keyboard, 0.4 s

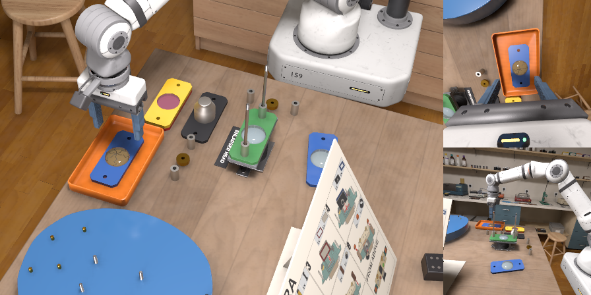R -178 914 818, 0 100 -1, -93 1 36, 72. Camera 1011, 1 76 64, 100 -2 0

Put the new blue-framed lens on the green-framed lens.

> d69 r57 q2
